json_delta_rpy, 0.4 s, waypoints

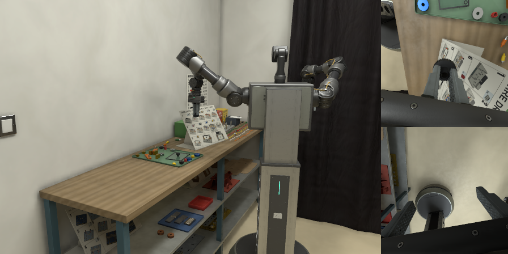R 568 -274 256, 0 0 -100, 0 -100 0, 110. L 239 523 262, 0 0 -100, 52 85 0, 17. Base. Camera -1887 256 612, 97 14 -20, 14 -99 0

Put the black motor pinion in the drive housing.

{"right": {"position": {"x": 0.3, "y": -0.1, "z": -0.2}}, "left": {"position": {"x": -0.1, "y": 0.1, "z": 0.0}, "grip": 0.00}, "base": {"forward": 5.4, "left": -0.1, "turn_left": -1.2}}
